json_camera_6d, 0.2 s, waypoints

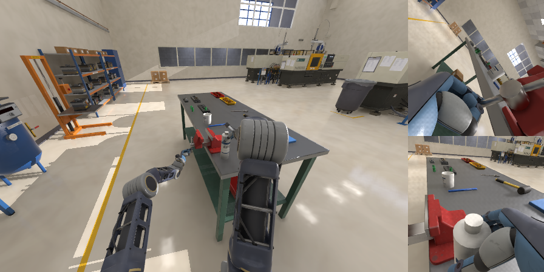R 136 16 833, -58 48 66, 49 -44 75, 74, tips 12 -4 105, 18 83 105, 3 82 105, -10 83 102. L -87 98 988, 84 -44 32, 48 32 -82, 0, tips 18 -37 68, 14 -44 106, 5 -37 62, -9 -34 55. Camera 574, 0 -87 -50
{"right": {"position": [0.136, 0.016, 0.833], "rotation": [-0.652, -0.758, -0.015, 0.490, -0.436, 0.755], "gripper": 0.074, "thumb": [0.012, -0.004, 0.105], "index": [0.018, 0.083, 0.105], "middle": [0.003, 0.082, 0.105], "ring": [-0.010, 0.083, 0.102]}, "left": {"position": [-0.087, 0.098, 0.988], "rotation": [-0.258, -0.839, -0.480, 0.476, 0.322, -0.818], "gripper": 0.000, "thumb": [0.018, -0.037, 0.068], "index": [0.014, -0.044, 0.106], "middle": [0.005, -0.037, 0.062], "ring": [-0.009, -0.034, 0.055]}}

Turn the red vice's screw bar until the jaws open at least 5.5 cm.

{"right": {"position": [0.136, 0.016, 0.833], "rotation": [-0.652, -0.758, -0.015, 0.490, -0.436, 0.755], "gripper": 0.074, "thumb": [0.013, -0.004, 0.105], "index": [0.018, 0.082, 0.105], "middle": [0.003, 0.082, 0.105], "ring": [-0.011, 0.084, 0.102]}, "left": {"position": [-0.072, 0.119, 0.944], "rotation": [-0.256, -0.840, -0.478, 0.473, 0.322, -0.820], "gripper": 0.000, "thumb": [0.018, -0.038, 0.068], "index": [0.014, -0.048, 0.107], "middle": [0.005, -0.036, 0.063], "ring": [-0.008, -0.033, 0.056]}}
